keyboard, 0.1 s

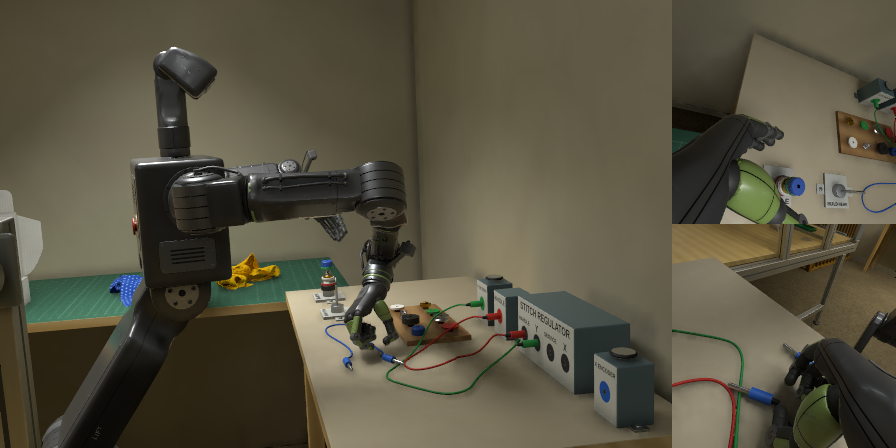R 64 451 1362, 28 89 -36, -81 1 -59, 13, tips 17 27 106, 17 67 108, 6 43 74, -10 40 66, -22 39 60. L -44 278 1945, 3 51 -86, -83 -47 -30, 96, tips 15 12 123, 21 -106 124, 4 -106 125, -13 -107 122, -28 -104 102. Base. Camera 471, -1 14 99, 100 5 0

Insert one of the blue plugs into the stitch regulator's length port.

R> d3 f1 s4
